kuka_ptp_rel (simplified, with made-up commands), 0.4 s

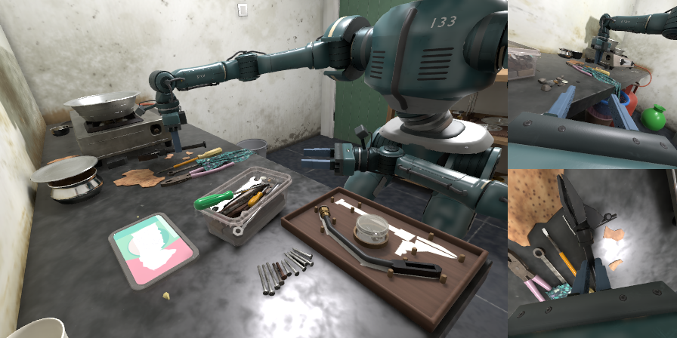R joints 80 55 -79 57 -98 91 20, 539 -490 45, -1 -2 -100, -33 -94 2, 11. L joints 31 21 -94 117 123 44 86, 306 -143 31, 61 -79 0, -79 -61 1, 62. Torso joints 229. Base. Camera 803 306 330, -52 -74 -44, -79 61 -9

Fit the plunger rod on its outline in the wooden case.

R: PTP_REL {A1 1.07, A2 1.76, A3 1.26, A4 20.72, A5 1.43, A6 4.36, A7 5.42}
R: GRIP(0.2)
